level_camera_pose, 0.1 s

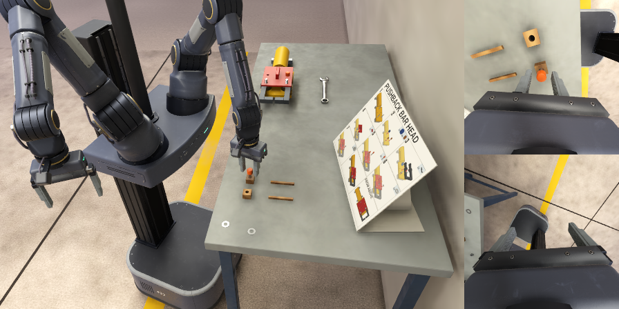R -433 638 613, 0 100 0, -96 0 -26, 110. L 3 838 889, 0 100 0, -86 0 51, 40. Base. Camera 1712, -4 65 76, 100 7 0
R392659403500600500404500474110 L501710472500600500414500551040 B500500500

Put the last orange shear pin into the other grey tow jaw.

L501710472500600500414500551000
